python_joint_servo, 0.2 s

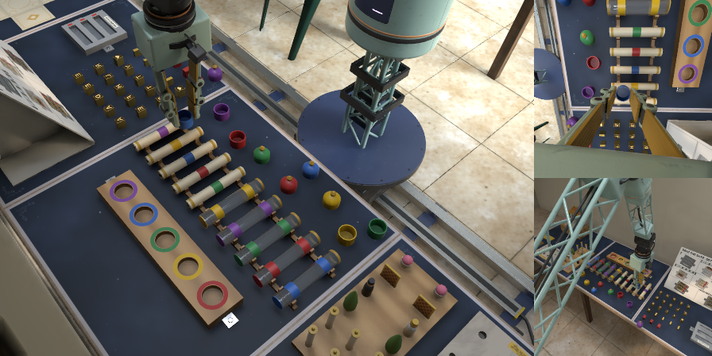R joints -3 49 105 -1 28 -79, 791 33 104, -2 -1 -100, 99 -14 -2, 35. Torso joints 224. Base. Camera 1202 711 896, -43 -43 -79, -75 66 5
arm.servo_j([-0.046, 0.856, 1.825, -0.013, 0.482, -1.375])
arm.gripper.move(0.035)
torso.move(0.224)
base.move(0.000, 0.000, 0.000)

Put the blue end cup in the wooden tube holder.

arm.servo_j([-0.076, 0.892, 1.722, 0.002, 0.528, -1.360])
arm.gripper.move(0.026)
